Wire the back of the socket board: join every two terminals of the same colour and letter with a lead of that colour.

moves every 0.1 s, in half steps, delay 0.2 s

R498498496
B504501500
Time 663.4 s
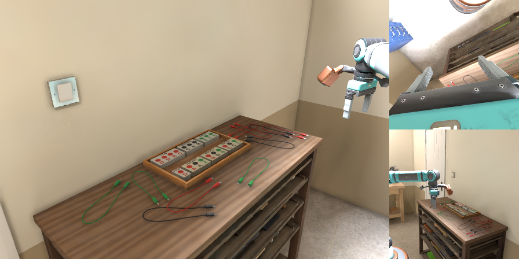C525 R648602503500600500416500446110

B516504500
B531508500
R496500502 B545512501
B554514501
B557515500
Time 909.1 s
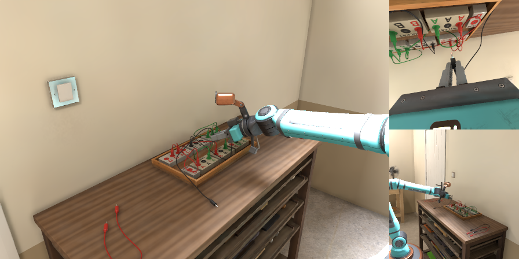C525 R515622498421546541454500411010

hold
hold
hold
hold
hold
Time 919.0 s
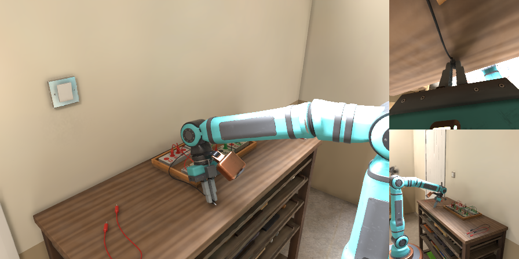C525 R509654443521592466583501556010

R378496420498468501500
R385502421498470501500
R403514433497476499500
R427524447498482496500
R455528467498488494500
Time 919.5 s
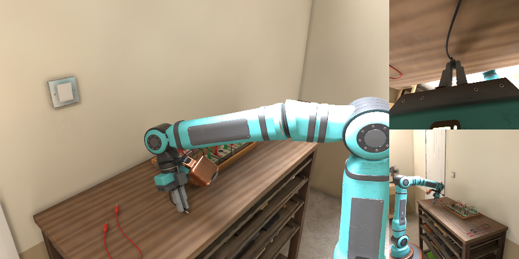C525 R482653426529592473566501575010

R479526483498494494500
R495516493
hold
hold
hold
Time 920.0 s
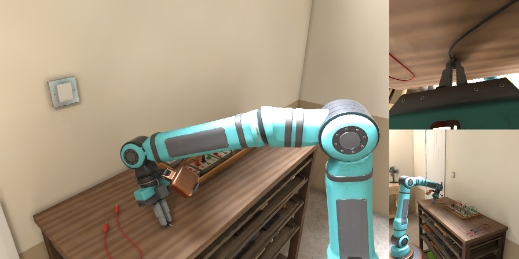C525 R476658422533591474562500578010

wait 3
R503496501
hold
hold
R503498501500500500514
hold
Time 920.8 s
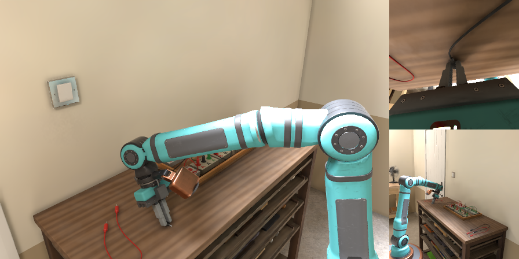C525 R476658422533591474562500578010

hold
hold
R504492498502506499500
R504484498506516498500
R504476498513534494500
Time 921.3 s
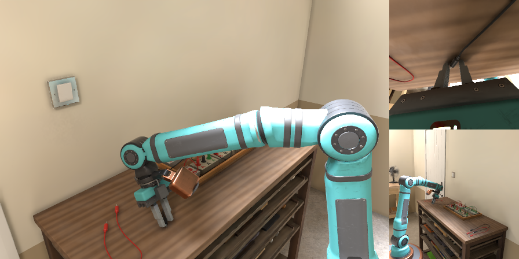C525 R476658422533590473563500578024

R502472499521556489500
R502472499527572482500
R504474498530582478500
R503476497529586476500
R505478496529588476500
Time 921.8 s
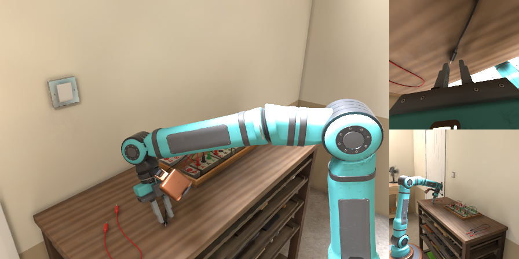C525 R476653422532591474589480540024

R505480496529588476500
R503482497529586476500
R503482497529586476500
R502482499529586476500
R502482499529588476500
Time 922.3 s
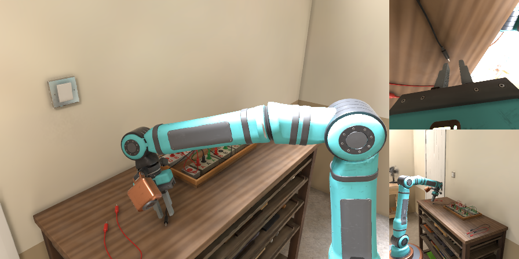C525 R476649421531591474589462474024

R503482501529588476500
R501482502529588476500
R501482502528586475500
R499482503528586475500
R497484503529586476500
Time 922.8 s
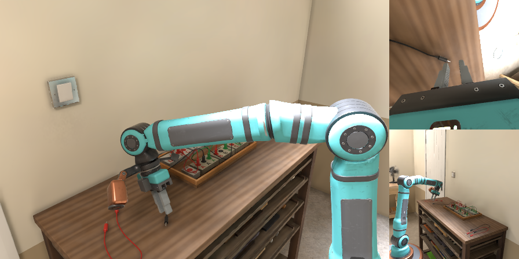C525 R476646422531591474546461420024

R497484503531586476500
R496484506531586476500
R496490506530586474500
R496500506527586473500
R497510503527580471500
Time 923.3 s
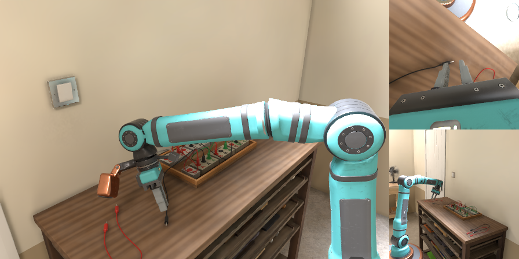C525 R475643423531591474481479404024

R499516503523570473500
R501520502518554477500
R503518501513536484500
R504514498507520491500
hold
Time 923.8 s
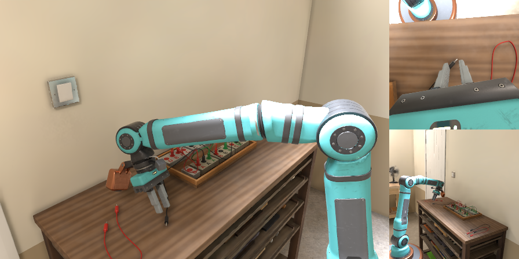C525 R474647424535589472440499420024

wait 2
R502498499500500500500
hold
R502494499500502500500
R503482501502510504500
R504468500504524509500
R507458501506548513500
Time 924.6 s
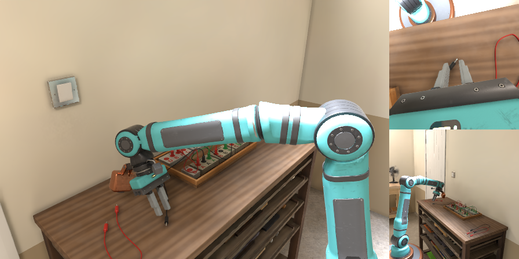C525 R474648423535589471437500422024

R511458504506568513500
R511476515501584508500
R508494523496588502500
R504516520492582497500
R501528513491570493500
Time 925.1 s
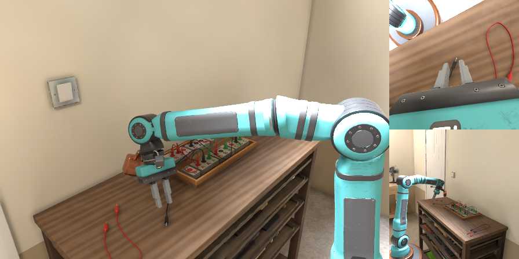C525 R475642425513592462408496460024

R502532504492550492500
R503528501495532493500
hold
R502506499499506498500
hold
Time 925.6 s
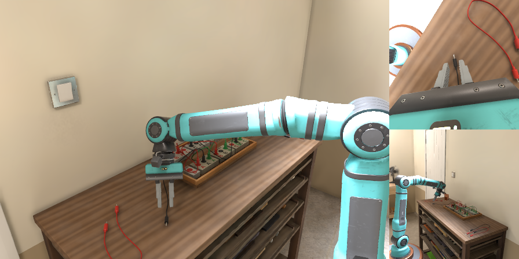C525 R475648427502589455400500495024

R502498499
hold
hold
R504512500
R504526500
R504542498500498500500
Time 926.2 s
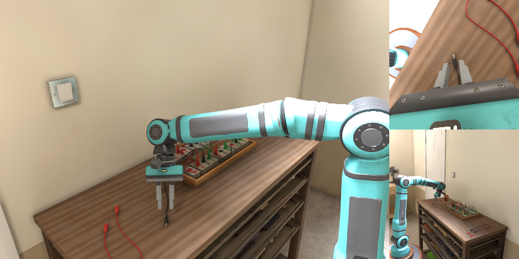C525 R475649427502589455400500496024

R502546499
R502540499
R503528501
R504514500
hold
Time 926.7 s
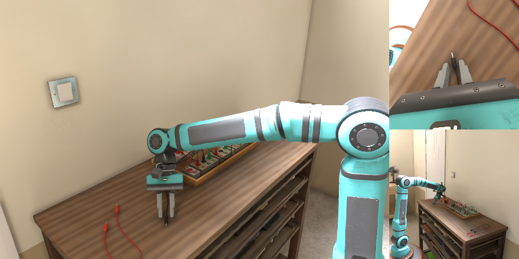C525 R475658427503589455400501495024

R502500499
hold
hold
R502496499501500502476
hold
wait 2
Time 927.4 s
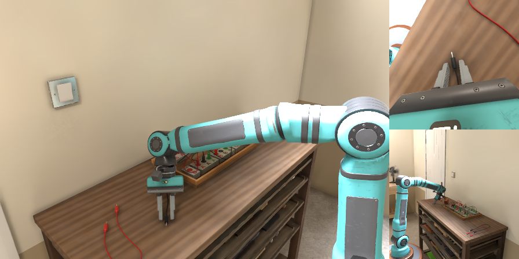C525 R475658427502589455400500495011

R503486501501500502500
R505468507501500506500
R509434525503496516500
R513400551504490529500
R520378576503482542500
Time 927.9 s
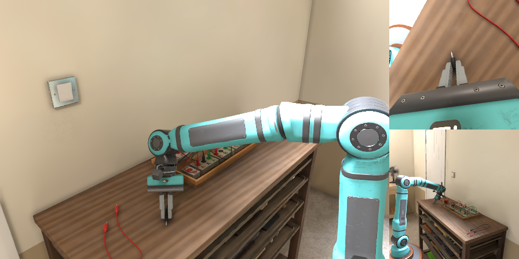C525 R475654428500589455400497494010

R525374598503470553500
R530384614504458559500
R530400624506448565500
R532420628509442566500
R534440629512440569500
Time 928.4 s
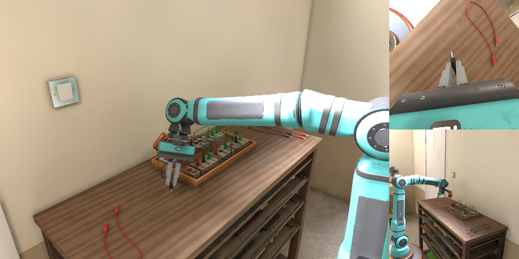C525 R479632446479587455409466475010

R534456627516440567500
R535470626519442568500
R535480625521442567500
R534488623523444568500
R533494621528446569500
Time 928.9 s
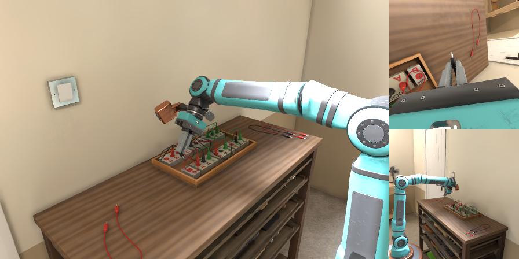C525 R486621473460576450455435439010

R533496621530450570500
R536496622533452571500
R537498626537454571500
R539498634542458571500
R540498642544464570500
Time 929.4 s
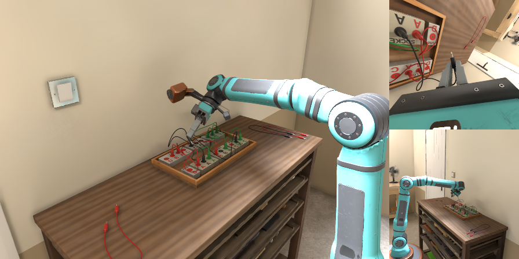C525 R493619499444562445515443419010

R543496649543470564500
R546496655543478558500
R545498648537486545500
R540502633527494532500
R533506601516500517500
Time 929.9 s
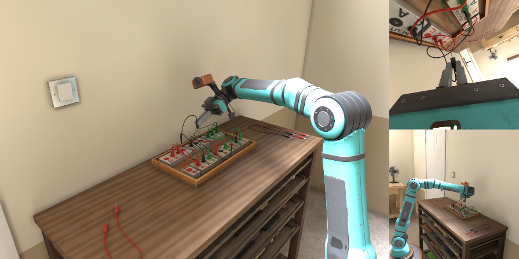C525 R501619531430548448553487416010

R522512565
R511512535
R504508514500502500500
hold
hold
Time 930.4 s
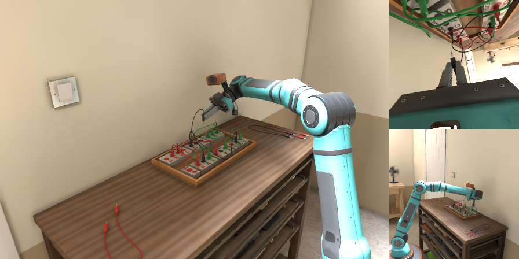C525 R507622549425545452554500416010

hold
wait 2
R498496494
hold
R498496494
R498498496
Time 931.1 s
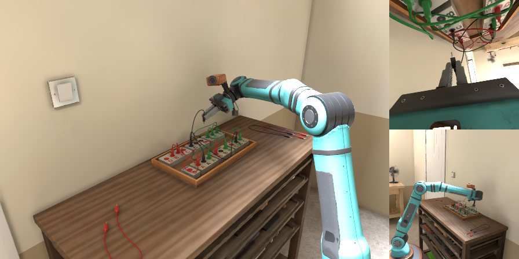C525 R507622549425545452554500416010

hold
hold
R486506497
R470518496501500497500
R453542497504500494500
R448564496507502491500
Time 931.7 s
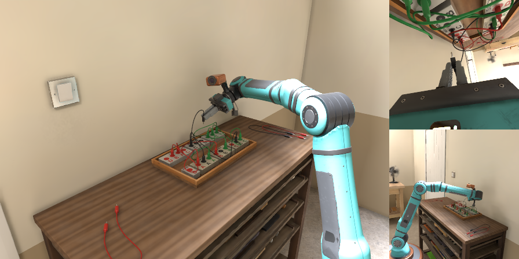C525 R505623549425545452554500416010

R461582495
R479588496
R495576498
R498554496
R500528489
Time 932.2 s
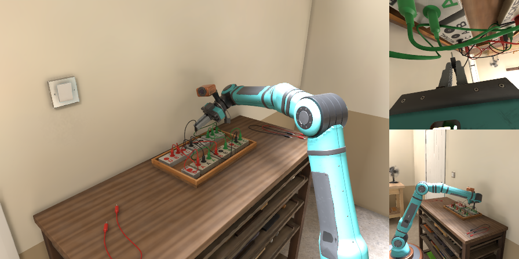C525 R498639548427550454553500415010

R498510479
R496500471
R496498465
R495498463
R497498462
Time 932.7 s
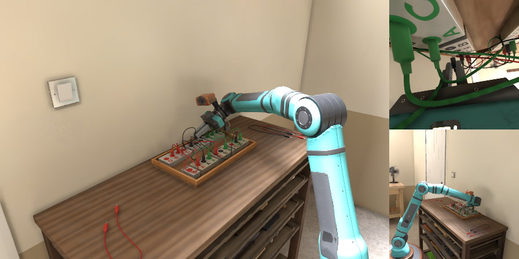C525 R497643545427550454553500415010

R496496465
R496496471
R500498491
R507498510
R510498524
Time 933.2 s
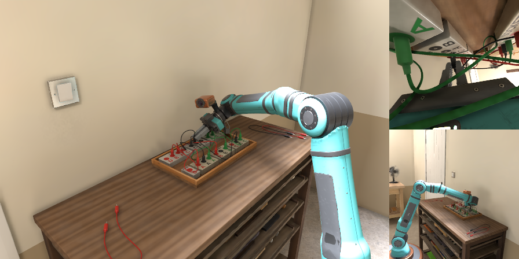C525 R496643538427550454553500415010

R510498528
R506496519
hold
R501500502
R501508497
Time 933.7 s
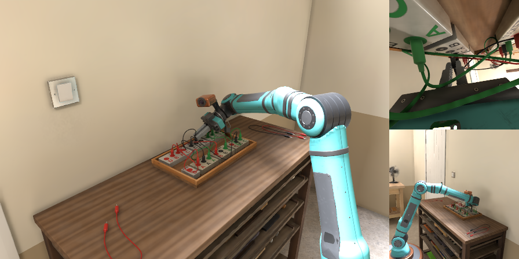C525 R498643543427550454553500415010

R501516497
R501520497
R501524497499500498500
R499526498
R499526498
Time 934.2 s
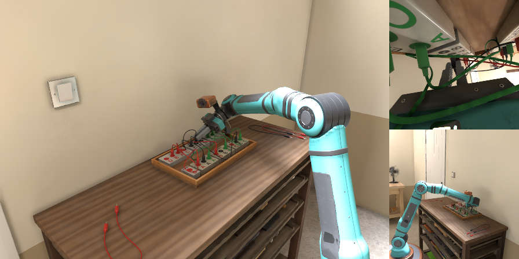C525 R498645543426549454553501415010

hold
R498510496
R498502496
R498500496
R498498496
hold
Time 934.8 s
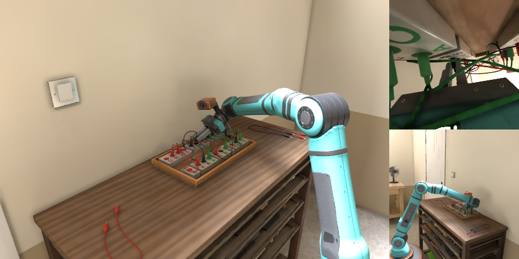C525 R498647543427550454553500415010

hold
R501496497
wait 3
R501496497500500500513
hold
hold
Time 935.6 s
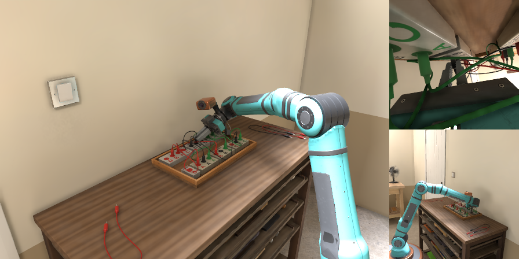C525 R498646543427551454553500415023

hold
R504492500
R514478507
R527454512500504500500
R539420516501512497500
R530396498504520494500
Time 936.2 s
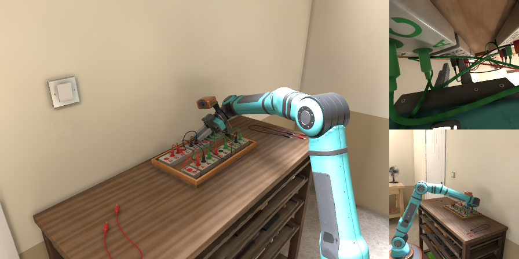C525 R500644544427551454553499415023

R492394456507532491500
R449410413507540486500
R419430385506550484500
R409446376505558482500
R408460374505564482500
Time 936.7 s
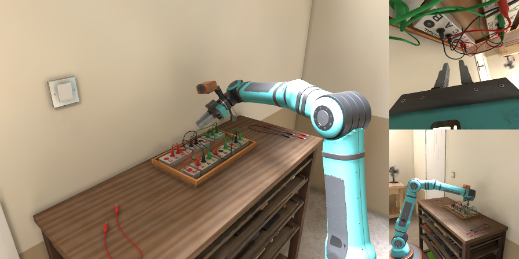C525 R495624532423559476528499404023

R413470374504568483500
R419478380502566484500
R426484390501564487500
R434490402500558489500
R442492412499554494500
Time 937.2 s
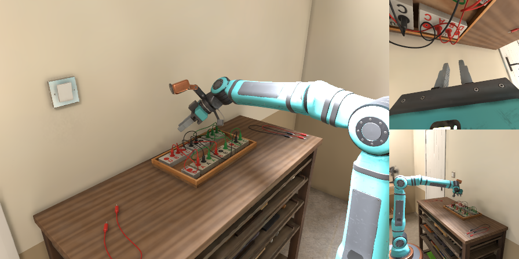C525 R479619510428568510486499401023

R447494418500548496500
R451496423498544496500
R453498427499542498500
R454498429499542498500
R454500429500542500500
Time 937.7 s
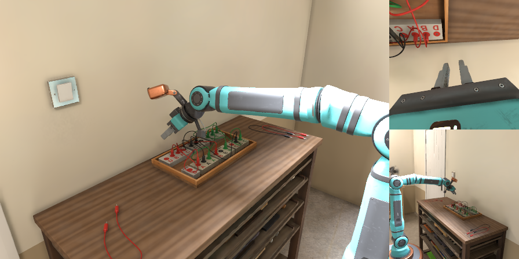C525 R467619493439572533452500412023

R452504425500544500500
R450508421500546500500
R445512413500550500500
R438520403500554500500
R431530392501556502500
